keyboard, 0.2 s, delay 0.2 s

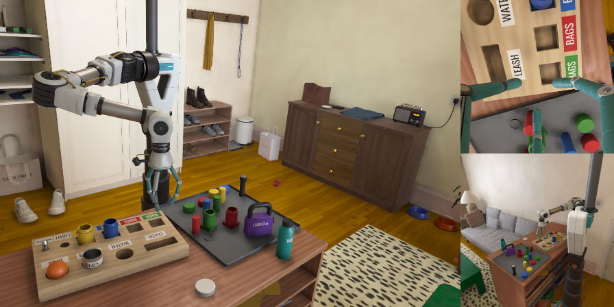R -202 598 1049, 0 100 1, 11 -1 99, 55, tips 0 -34 200, 29 17 199, -29 17 199. Base. Camera 738, 3 35 94, 100 -8 0

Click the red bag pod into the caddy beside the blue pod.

> d43 r1 w17
